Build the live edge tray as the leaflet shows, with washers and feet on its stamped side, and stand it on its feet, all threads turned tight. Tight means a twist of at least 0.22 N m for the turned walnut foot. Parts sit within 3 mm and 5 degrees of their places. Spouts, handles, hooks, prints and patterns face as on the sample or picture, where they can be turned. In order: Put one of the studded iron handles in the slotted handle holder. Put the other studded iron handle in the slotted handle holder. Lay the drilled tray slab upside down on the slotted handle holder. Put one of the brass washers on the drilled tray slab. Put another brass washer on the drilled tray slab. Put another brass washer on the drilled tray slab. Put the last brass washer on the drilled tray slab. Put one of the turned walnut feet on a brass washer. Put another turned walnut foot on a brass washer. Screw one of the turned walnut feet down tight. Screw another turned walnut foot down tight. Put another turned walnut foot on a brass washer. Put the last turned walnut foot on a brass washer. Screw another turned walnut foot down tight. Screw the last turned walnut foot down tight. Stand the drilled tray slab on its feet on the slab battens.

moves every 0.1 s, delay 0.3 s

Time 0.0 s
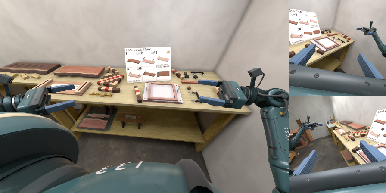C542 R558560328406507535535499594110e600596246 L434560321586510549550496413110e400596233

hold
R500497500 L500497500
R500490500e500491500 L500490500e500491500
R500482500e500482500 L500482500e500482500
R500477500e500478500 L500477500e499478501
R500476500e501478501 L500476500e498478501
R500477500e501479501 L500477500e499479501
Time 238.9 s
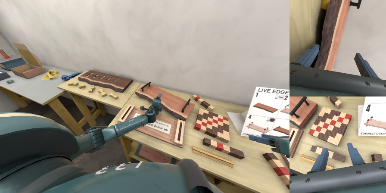C542 R625604300496577564600500506050e632546192 L530627383537526589510403524092e446606297

L495470486e489494506
L496463492498499501500
L498457497
L500456499
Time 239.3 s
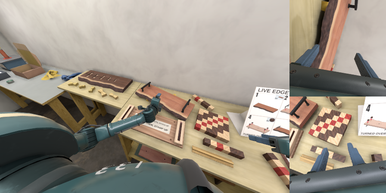C542 R625604300496577564600500506050e632546191 L527619375536533587513406531092e439605298

L500465500
L500476501
L500488501
hold
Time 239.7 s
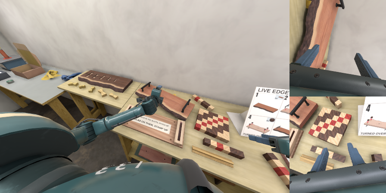C542 R625604300496577564600500506050e632546191 L526600374535534587514406532092e437601303

hold
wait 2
L501502501
L501503501
hold
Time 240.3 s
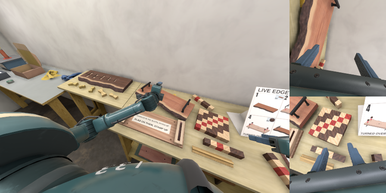C542 R625604300496577564600500506050e632546191 L526596374535534587514406532092e438599305

L500501500
hold
hold
hold
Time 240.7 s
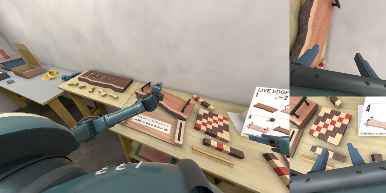C542 R625604300496577564600500506050e632546191 L526597374535534587514406532092e438599305

hold
hold
hold
hold
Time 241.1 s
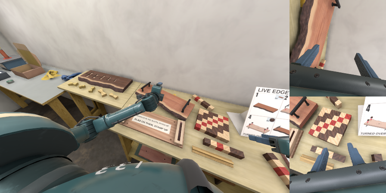C542 R625604300496577564600500506050e632546191 L526597374535534587514406532092e438600305

hold
hold
hold
hold
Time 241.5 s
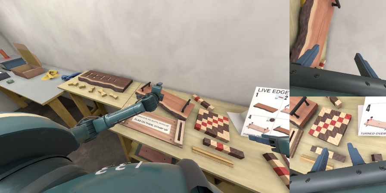C542 R625604300496577564600500506050e632546191 L526597374535534587514406532092e438600305

done
